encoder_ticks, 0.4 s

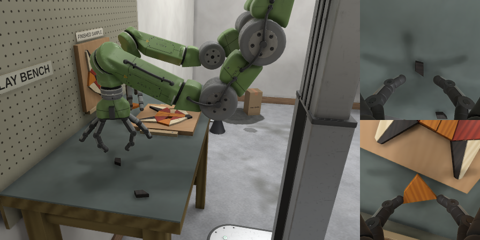R joints -12 14 27 66 130 135 25, 555 -97 66, 1 0 -100, -46 89 0, 126, tips 18 -102 129, 18 104 128, -18 36 147, -18 -36 147. L joints 3 7 12 94 118 150 135, 486 222 55, 0 0 -100, -94 -35 0, 126, tips 18 98 131, 18 -103 128, -18 -31 147, -18 31 147. Torso joints 796. Base. Camera 142 895 449, 20 -90 -39, -98 -22 0
1913,2206,2356,2796,3529,3578,2329,126,18,-102,129,18,104,128,-18,36,147,-18,-36,147,2088,2127,2189,3120,3390,3758,3581,126,18,98,131,18,-103,128,-18,-31,147,-18,31,147,796,0,0,2048

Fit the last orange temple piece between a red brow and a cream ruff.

1951,2018,2525,2837,3495,3626,1696,126,18,-102,129,18,104,127,-18,29,146,-18,-29,146,2087,2128,2189,3120,3390,3757,3582,126,18,98,131,18,-103,128,-18,-31,147,-18,31,147,796,0,0,2048
